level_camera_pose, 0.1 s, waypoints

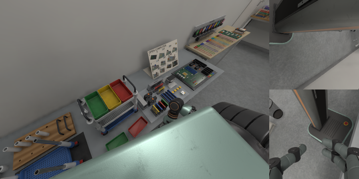R 212 675 100, -14 82 -56, -85 19 49, 30, tips 0 -24 145, 12 23 146, -12 23 147. L -126 732 -230, 44 75 -50, 34 -65 -68, 126, tips 0 94 133, 12 -93 134, -12 -93 134. Base. Head -22 55. Camera 755, 0 82 57, 100 0 0
R553669275486582444415519549030t500500500i500500500m500500500 L468683192544575450534435432126t500500500i500500500m500500500 B500500500 E500500

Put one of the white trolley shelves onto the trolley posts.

Ri500501500m500500499 L466678197542580457539441429126t500501499 B501500500 E504500
